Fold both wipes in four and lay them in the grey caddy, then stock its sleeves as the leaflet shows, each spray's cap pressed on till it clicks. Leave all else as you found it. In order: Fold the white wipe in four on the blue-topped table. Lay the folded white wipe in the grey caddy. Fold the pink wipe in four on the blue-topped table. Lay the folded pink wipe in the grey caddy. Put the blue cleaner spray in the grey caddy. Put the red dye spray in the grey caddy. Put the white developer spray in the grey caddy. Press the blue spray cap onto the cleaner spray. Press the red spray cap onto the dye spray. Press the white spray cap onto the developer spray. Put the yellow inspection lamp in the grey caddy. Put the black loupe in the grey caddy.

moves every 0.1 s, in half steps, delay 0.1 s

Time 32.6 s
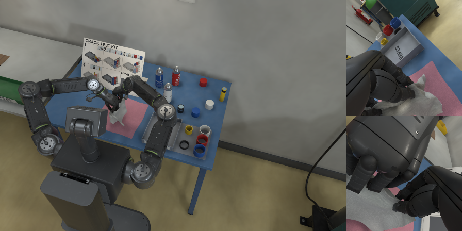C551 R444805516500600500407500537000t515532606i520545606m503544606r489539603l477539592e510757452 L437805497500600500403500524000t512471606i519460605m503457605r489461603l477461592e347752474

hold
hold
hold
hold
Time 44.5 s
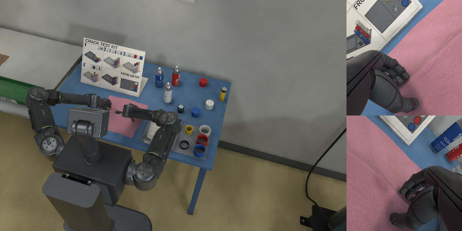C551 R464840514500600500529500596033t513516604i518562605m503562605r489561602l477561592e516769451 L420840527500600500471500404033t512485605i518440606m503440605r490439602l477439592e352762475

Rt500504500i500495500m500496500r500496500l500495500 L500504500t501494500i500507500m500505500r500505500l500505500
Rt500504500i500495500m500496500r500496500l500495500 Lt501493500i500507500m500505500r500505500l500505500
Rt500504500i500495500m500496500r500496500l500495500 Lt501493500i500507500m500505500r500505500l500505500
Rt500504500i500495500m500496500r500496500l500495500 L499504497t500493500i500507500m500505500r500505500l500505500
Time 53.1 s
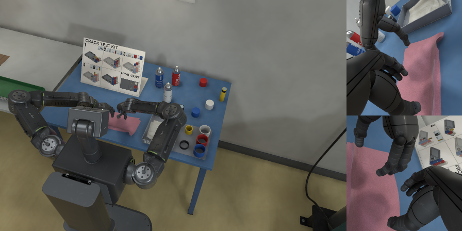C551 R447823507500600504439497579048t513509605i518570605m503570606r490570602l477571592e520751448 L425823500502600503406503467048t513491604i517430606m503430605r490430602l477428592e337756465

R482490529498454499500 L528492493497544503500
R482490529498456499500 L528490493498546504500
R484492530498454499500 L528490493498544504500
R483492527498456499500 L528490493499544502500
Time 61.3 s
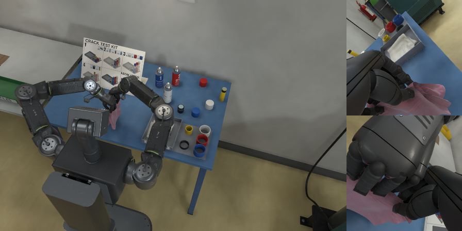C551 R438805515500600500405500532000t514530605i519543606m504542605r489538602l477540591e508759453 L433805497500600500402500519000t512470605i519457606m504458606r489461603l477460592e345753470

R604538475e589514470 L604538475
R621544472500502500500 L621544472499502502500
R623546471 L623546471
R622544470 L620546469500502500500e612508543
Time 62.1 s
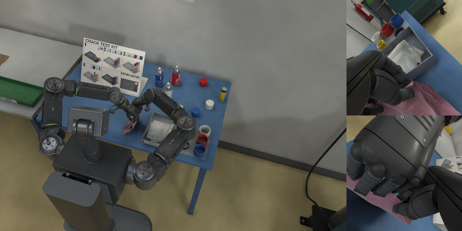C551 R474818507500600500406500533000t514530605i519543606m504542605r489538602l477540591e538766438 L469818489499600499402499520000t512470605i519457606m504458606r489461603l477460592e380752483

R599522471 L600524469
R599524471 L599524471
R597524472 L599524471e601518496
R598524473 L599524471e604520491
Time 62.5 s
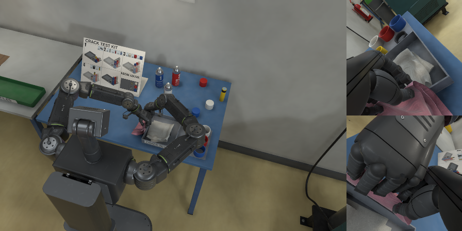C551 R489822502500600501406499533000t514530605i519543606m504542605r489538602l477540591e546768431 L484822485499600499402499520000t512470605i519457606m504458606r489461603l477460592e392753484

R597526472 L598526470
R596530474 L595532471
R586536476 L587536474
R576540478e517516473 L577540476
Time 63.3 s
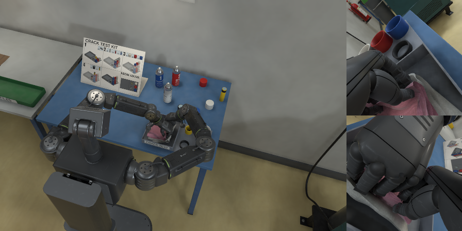C551 R518834494499600500406499533000t514530605i519543606m504542606r489538602l477540591e555773418 L513834476499600499402499520000t512470605i518457606m504458606r489461603l477460592e421766478

R501502498t498491499i499515501m500514500r499517500l499519501 Lt501509500i500487501m500486500r500484501l500482500
Rt499489500i499516500m500511499r500512500l501515500 Lt501512500i500486499m500488499r500487499
Ri500512499m500509500r501507499 Lt500510500i500489499m500492499r501492498l501494499
Rt500496500i500505498r501505499l501504499 Lt500504500i500495499m500496500l501496499
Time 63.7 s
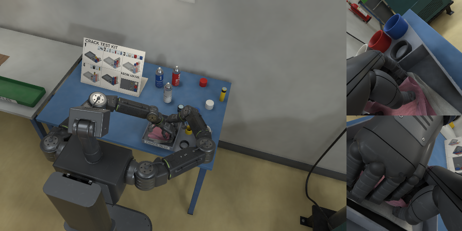C551 R520836494500600500406500533018t513523604i517554607m503554605r489554603l476557593e555775418 L515836476499600500402499520018t513476604i517446606m503445605r489445603l476443592e422769478

Rt500499500 Li500499500
Rr500503500
hold
hold
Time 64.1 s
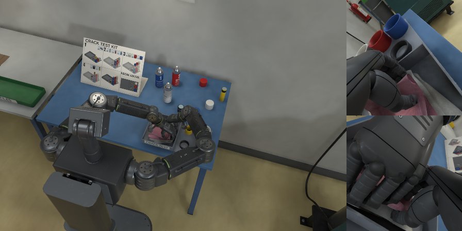C551 R520836494500600500406500533027t513520604i517559605m503559605r490559602l477561592e555775418 L515836476499600500402500520026t513480604i517441605m503441605r490440602l477439591e422769478

hold
hold
hold
R494498499 L494500499
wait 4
R496468498 L497468497e492498503
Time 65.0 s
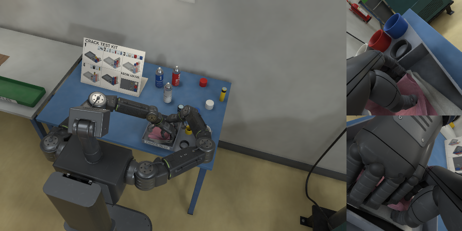C551 R520836494500600500406500533027t513520604i517559605m503559605r490559602l477561592e555775418 L515836476499600500402500520026t513480604i517441605m503441605r490440602l477439591e422769478

R494446499 L495444497e481498507
R484456501 L484454501e475512511
R477494503 L475492506
R484532501 L483530503
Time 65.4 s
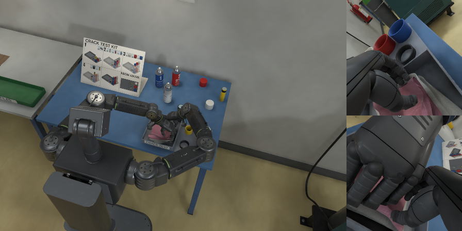C551 R519830494500600500406500533027t513520604i517559605m503559605r490559602l477561592e556772418 L514830476499600500402500520026t513480604i517441605m503441605r490440602l477439591e419768479

R496548500 L495548502
R503540497 L503540497
hold
hold
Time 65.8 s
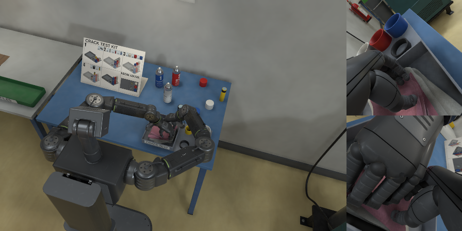C551 R517836495500600500406500533027t513520604i517559605m503559605r490559602l477561592e555776419 L512836477499600499402499520026t513480604i517442605m503441605r490441602l477439591e418774479

hold
L496500498
hold
Li501499501
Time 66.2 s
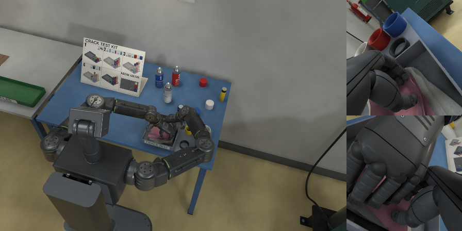C551 R518837494500600500406500533027t513520604i517559605m503559605r490559602l477561592e555776419 L513837477499600500402500520026t513480604i517442605m503441605r490441602l477439591e418774479

hold
L499500497
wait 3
R498466499
R499436497501502498500e507470494
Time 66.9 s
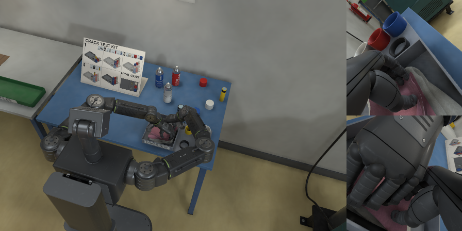C551 R518837494500600500406500533027t513520604i517559605m503559605r490559602l477561592e555776419 L513837477499600500402500520026t513480604i518441606m503441605r490441602l477439591e419774479

R506412492501512498500e516452483 Li499500500
R514414484500522500500
R524430476499534502500
R530446472499540502500 Li500500499
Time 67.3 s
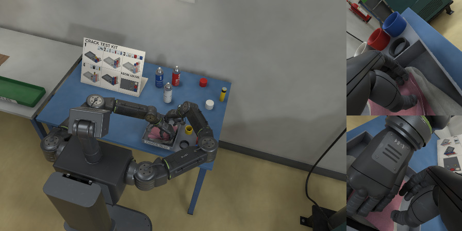C551 R519823493500600501409500541027t513520604i517559605m503559605r490559602l477561592e557769415 L513837477500600500402500520026t513480604i517441606m503441605r490441602l477439591e419774479

R533458471500544500500
R533462471500544500500 L496494498
R531464470500544500500 L496466498
R531464470500544500500 L496432498e496456505
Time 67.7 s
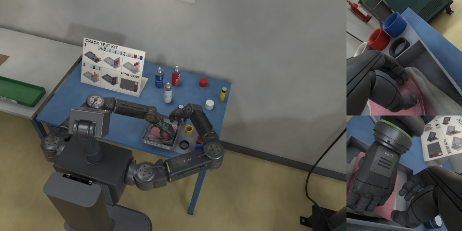C551 R525816488500600501422500563027t513520604i517559605m503559605r490559602l477561592e562765405 L513837477499600500402500520026t513480604i517442605m503441605r490441602l477439591e419774479

R531466470500544500500 L496402498
R533466471500544500500 L497386497
R534466469500544500500 L497390497
R533464471500544500500 L499404497i500500501
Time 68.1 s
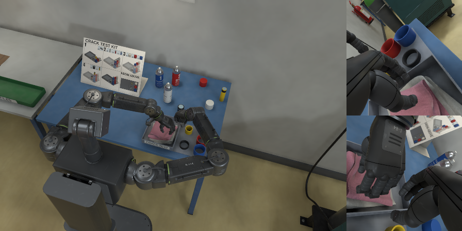C551 R531810483500600500442500581027t513520604i517559605m503559605r490559602l477561592e565761395 L513820476500600500402500520026t513480604i517442605m503441605r490441602l477439591e417766480

R533464471500544500500 L498438499
R531464470500544500500 L496468498501500498500
R531464470500544500500
R533464471500544500500 L496498498
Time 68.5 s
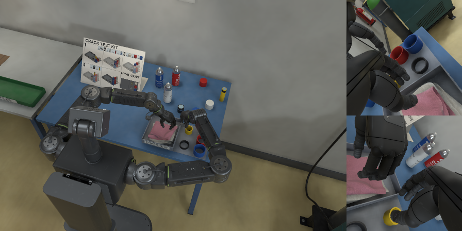C551 R538804478500600501465500594027t513520604i517559605m503559605r490559602l477561592e566760386 L513810477500600500402500520026t513480604i517441606m503441605r490441602l477439591e416760480

R533464471500544500500
R533466471500544500500
R531466470500544500500
R531466470500544500500
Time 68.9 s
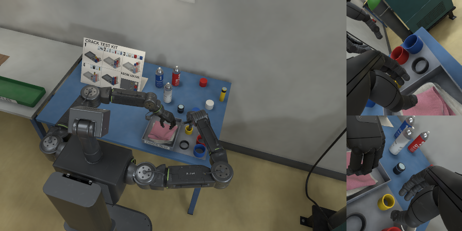C551 R544798474500600501491499600027t513520604i517559605m503559605r490559602l477561592e567760379 L513810477500600500402500520026t513480604i517441606m503441605r490441602l477439591e416760480

R531464470500544500500
R531466470498544499500
R530470474498540499500
R523474480500532500500
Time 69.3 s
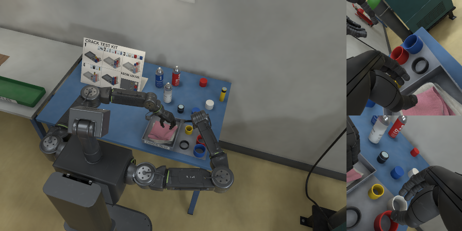C551 R550793469500600501518499598027t513520604i517559605m503559605r490559602l477561592e567760374 L513810476500600500402500520026t513480604i517441606m503441605r490441602l477439591e416760480

R513482486500520500500
hold
hold
hold
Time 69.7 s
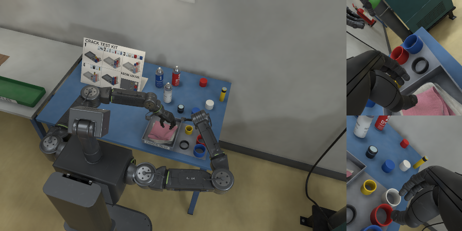C551 R552790466500600500529500596027t513520604i517559605m503559605r490559602l477561592e567760372 L513810477500600500402500520026t513480604i517441606m503441605r490441602l477439591e416760480

hold
hold
hold
L496496498
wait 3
B500500499
B504500494
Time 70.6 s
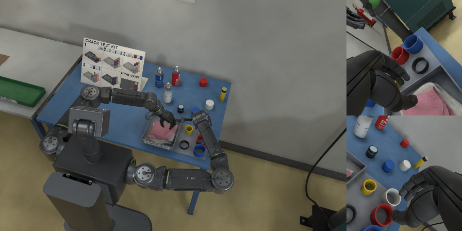C551 R552790466500600500529500596027t513520604i517559605m503559605r490559602l477561592e567760372 L513810477500600500402500520026t513480604i517441606m503441605r490441602l477439591e416760480

B510499484
B517498471
L501502503 B524497458
B531496448
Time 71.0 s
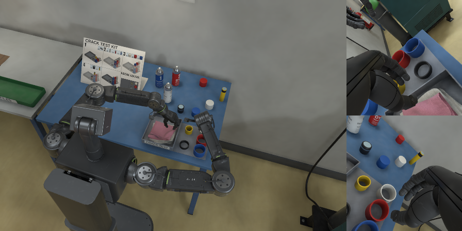C551 R561790463500600500536500593027t513520604i517559605m503559605r490559602l477561592e568760368 L522810476500600500404500527026t513480604i517441606m503441605r490441602l477439591e426760487

B537495439
B541495431
R498498499 B544494424
B546493420
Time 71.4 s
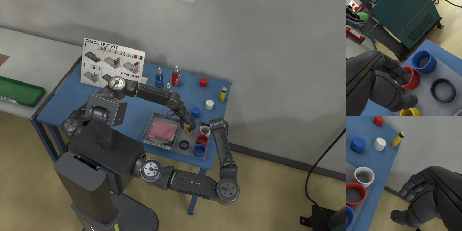C551 R579790454500600500551500586027t513520604i517559605m503559605r490559602l477561592e571760361 L543810473500600500409500542026t513480604i517441606m503441605r490441602l477439591e446760498

B548492418
B548493418
B547493419
B545493423
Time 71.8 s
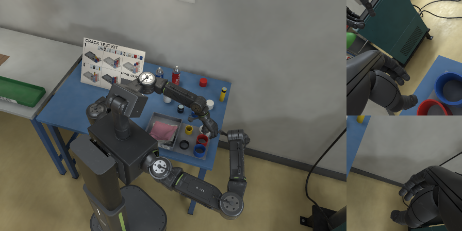C551 R603790436500600500569500572027t513520604i517559605m503559605r490559602l477561592e573760347 L572810463500600500422500562026t513480604i517441606m503441605r490441602l477439591e483760509

B542494429
B537495437
B532496446
B526497456
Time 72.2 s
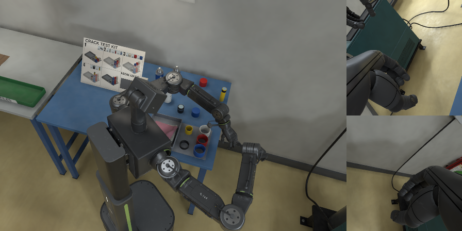C551 R619790417500600500582500557027t513520604i517559605m503559605r490559602l477561592e572760335 L594810449500600500435500576026t513480604i517441606m503441605r490441602l477439591e517760512

B519498467
B512499480
B505500492
hold
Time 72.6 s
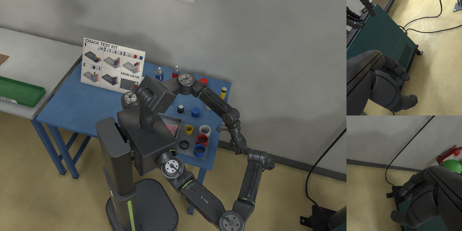C551 R625790408500600500587500550027t513520604i517559605m503559605r490559602l477561592e570760329 L603810442500600500442500581026t513480604i517441606m503441605r490441602l477439591e534759511

hold
hold
hold
hold
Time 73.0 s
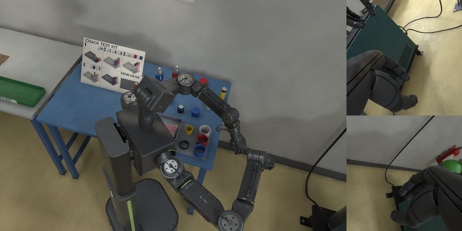C551 R624790408500600500587500550027t513520604i517559605m503559605r490559602l477561592e570760329 L602810442500600500442500581026t513480604i517441606m503441605r490441602l477439591e534760511

hold
hold
hold
hold
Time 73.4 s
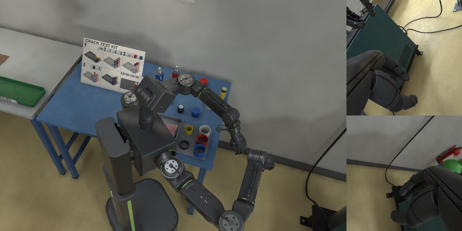C551 R624790408500600500587500550027t513520604i517559605m503559605r490559602l477561592e570760329 L602810442500600500442500581026t513480604i517441606m503441605r490441602l477439591e534760511

hold
L474496528500490500500t500503500i500497500m500497500r500497500l500496500
L450492556500480500500t500509500i500491500m500491500r500491500l500493500
L426488585500470500500t500514500i500486500m500486500r500488500l500486500
L415488597500466500500t500516500i500484499m500484500r500486500l500487499e423458595
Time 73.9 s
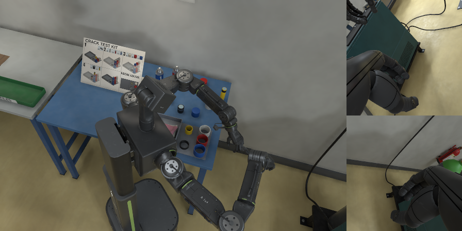C551 R624790408500600500587500550027t513520604i517559605m503559605r490559602l477561592e570760329 L598810448500600500436500577037t512486604i517436606m503435605r490435602l477434592e531758516

L411488602500464500500r500489500e414458590
L409488601499464502500i500494500e405462586
L409488601499464502500e400470579
L408488603499462502500e394478572
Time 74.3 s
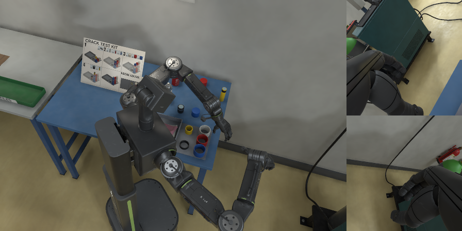C551 R624790408500600500587500550027t513520604i517559605m503559605r490559602l477561592e570760329 L583808465501600500421501562064t512499604i517422605m503422605r489422602l477423591e517751532

L408488603499462502500e388484565
L409488606502462501500
L410490604501462503500
L410490604501462503500
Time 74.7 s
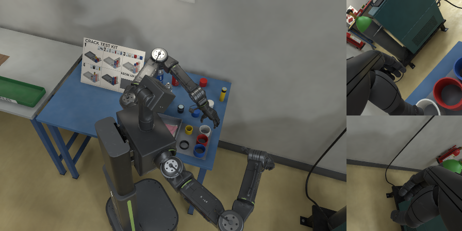C551 R624790408500600500587500550027t513520604i517559605m503559605r490559602l477561592e570760329 L568806483501600500410501543065t512499604i517421606m503422605r489422602l477423591e498748545

L410488604499464502500
L410488604500464500500
L408490603502462501500e359520514
L408490603501462503500
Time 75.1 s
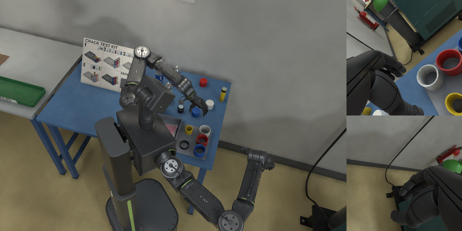C551 R624790408500600500587500550027t513520604i517559605m503559605r490559602l477561592e570760329 L554804501501600499402501522065t512499604i517422606m503422605r489422602l477423591e474750552

L410488604501462503500
L410488604499462502500
L410488604501462503500
L410490604501462503500
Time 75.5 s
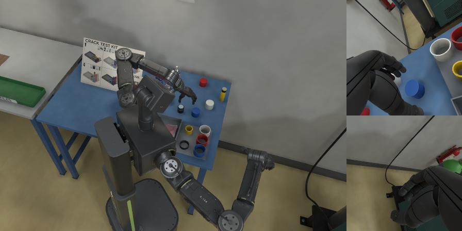C551 R624790408500600500587500550027t513520604i517559605m503559605r490559602l477561592e570760329 L539802519501600499400501499065t512499604i517422606m503422605r489422602l477423591e449756552

L410490604501464503500
L412488605502462501500
L417488609502462501500
L420488611502462501500e435544455
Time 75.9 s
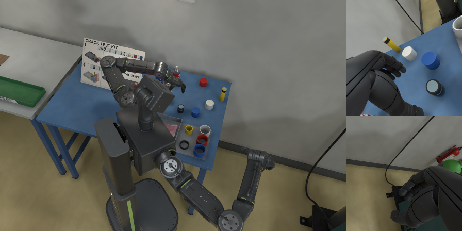C551 R624790408500600500587500550027t513520604i517559605m503559605r490559602l477561592e570760329 L524800537501600500403501477065t512499604i517422606m503422605r489422602l477423591e429765545

L427488616499462502500
L432488618499462502500
L437490621501462503500
L441490623502462501500
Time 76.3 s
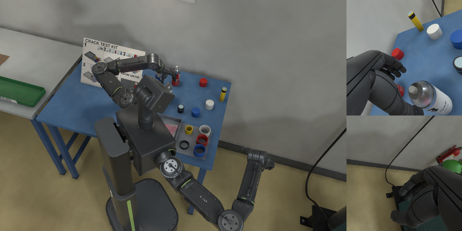C551 R624790408500600500587500550027t513520604i517559605m503559605r490559602l477561592e570760329 L512798557501600499410500456065t512499604i517422606m503422605r489422602l477423591e419772538

L443488623502462501500e495506496
L444488622502462501500e502504501
L450488609502466501500
L458492591502472501500
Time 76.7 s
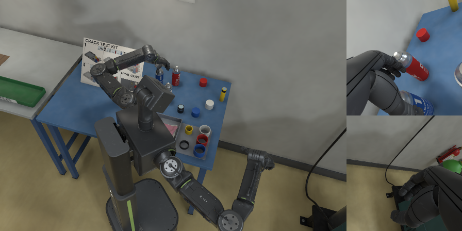C551 R624790408500600500587500550027t513520604i517559605m503559605r490559602l477561592e570760330 L503797578501600499422500438065t512499604i517422606m503422605r489422602l477423591e417773536

L473494558502482501500
L485496528
hold
hold
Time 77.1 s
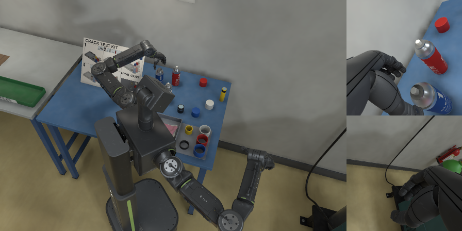C551 R624790408500600500587500550027t513520604i517559605m503559605r490559602l477561592e570760329 L499796588500600499429500430065t512499604i517422606m503422605r489422602l477423591e418772537

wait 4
L502498496
hold
hold
hold
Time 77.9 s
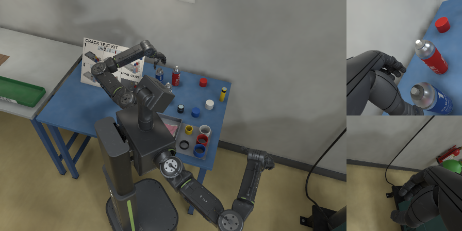C551 R624790408500600500587500550027t513520604i517559605m503559605r490559602l477561592e570760330 L499796588500600500429500430065t512499604i517422606m503422605r489422602l477423591e418772537

hold
L498522499
L498546499t500496500i500501500m500503500r500503500l500506501
L496568498t500494500i500503500m500505500r500505500l500509501
L496572498t500494500i500503500m500505500r500505500
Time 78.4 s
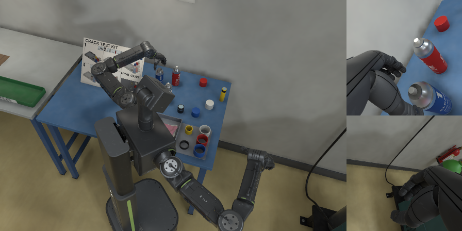C551 R624790408500600500587500550027t513520604i517559605m503559605r490559602l477561592e570760330 L499799588500600500429500430064t512499604i517422606m503422605r489422602l477424591e418772537

L497570497t500494500i500504500m500505500r500505500l500506500e493512492
L499560497t500495500i500504500m500505500r500505500l500506500
L499538497t500495500m500505500r500505500l500506500
L498518499t500495500i500504500m500499500r500505500l500506500
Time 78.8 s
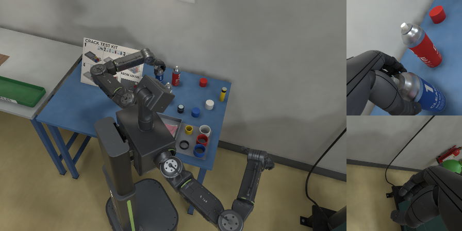C551 R624790408500600500587500550027t513520604i517559605m503559605r490559602l477561592e570760330 L499811587500600500429500430051t513491604i517426606m503429605r490429602l477434591e416773536

Lt500501500m500499500r500505500l500505500
Lt500501500i500504500r500505500l500505500
Lt500494500i500502500m500502500r500501500l500492500
Lt501481497i500508499m500506499r500499500
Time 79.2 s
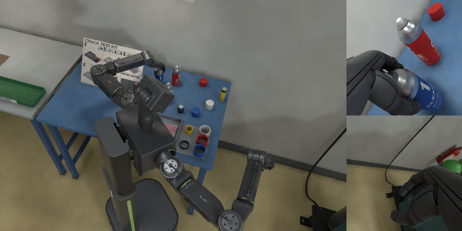C551 R624790408500600500587500550027t513520604i517559605m503559605r490559602l477561592e570760330 L499814588500600500429500430050t513491604i517429606m503428605r490435602l477441591e416774535

Lt502471494i500513499m500508499
Lt502471492i500516498m500509498l500498500
Lt502470492i499518497m501512498r500501500l500501500
L500494500t502471492i499519497r500502500l500502500
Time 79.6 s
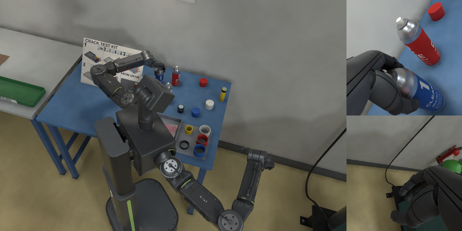C551 R624790408500600500587500550027t513520604i517559605m503559605r490559602l477561592e570760330 L499814587500600500429500430045t513486604i518429605m503429605r490434602l477432592e416774535

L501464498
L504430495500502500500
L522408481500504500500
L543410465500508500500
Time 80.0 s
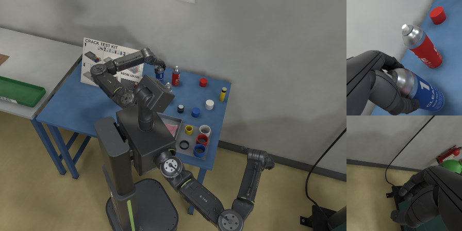C551 R624790408500600500587500550027t513520604i517559605m503559605r490559602l477561592e570760330 L499807587500600500428500430045t513487604i518430605m503430605r489435602l477434592e416773536

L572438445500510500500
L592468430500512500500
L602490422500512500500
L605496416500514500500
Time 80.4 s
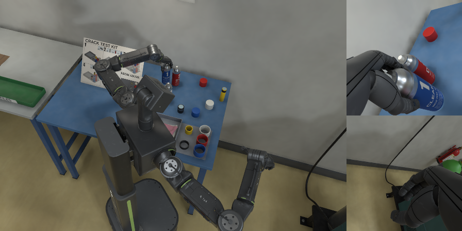C551 R624790408500600500587500550027t513520604i517559605m503559605r490559602l477561592e570760330 L512798578500600500424500434045t513487604i518430605m503430605r489435602l477434592e422769541

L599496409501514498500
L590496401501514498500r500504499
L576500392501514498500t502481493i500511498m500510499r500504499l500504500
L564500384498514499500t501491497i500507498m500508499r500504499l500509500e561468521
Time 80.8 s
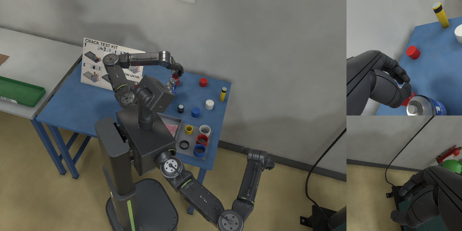C551 R624790408500600500587500550027t513520604i517559605m503559605r490559602l477561592e570760329 L529797562500600501419500441003t514460597i517448603m504441603r489438602l477434592e433763547

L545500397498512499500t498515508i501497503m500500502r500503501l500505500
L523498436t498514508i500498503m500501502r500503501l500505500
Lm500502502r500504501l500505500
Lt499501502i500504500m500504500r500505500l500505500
